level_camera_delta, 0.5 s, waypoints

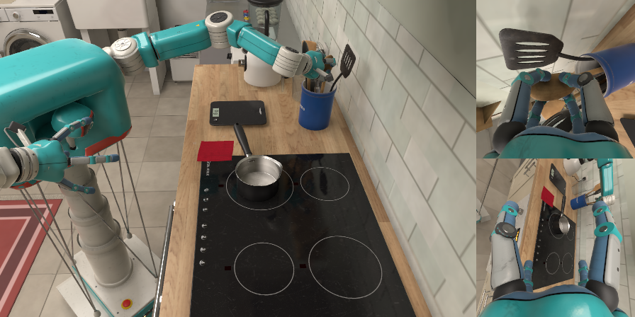R -315 481 576, 46 49 74, 89 -25 -39, 126, tips 0 -73 123, 72 0 123, 0 72 123, -72 0 123. L 282 540 1093, 69 38 62, 19 73 -66, 21, tips 0 16 123, 19 0 123, 0 -18 123, -19 0 123. Camera 801, -1 65 76, 100 1 0

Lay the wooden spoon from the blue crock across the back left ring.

R500500501 L500500500500500500479t500492500i491500500m500509500r511500500
